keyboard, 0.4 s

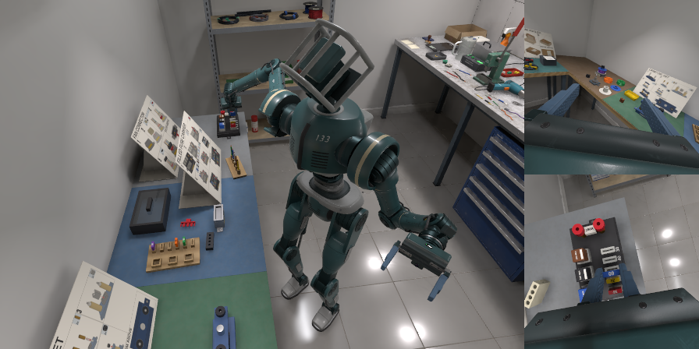R -207 911 1621, -5 89 45, 99 0 11, 28. L 333 719 420, -68 7 -73, -73 -5 68, 110. Base. Camera 1029, -3 65 76, 100 4 0

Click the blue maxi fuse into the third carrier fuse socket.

R> d1 f17 w3 i1 x9
